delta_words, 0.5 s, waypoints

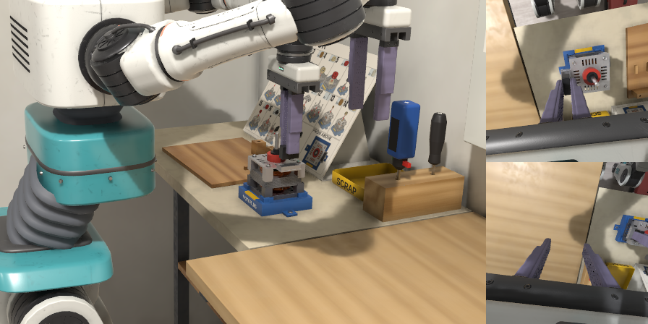R 211 307 1229, 0 100 0, -42 0 91, 64. L 100 437 1428, 0 100 0, -40 0 92, 14. Base. Camera 575, 1 31 95, 100 -2 0

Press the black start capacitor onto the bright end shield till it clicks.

R near 1 L down 20 tipaway 0 close 14 B500500500
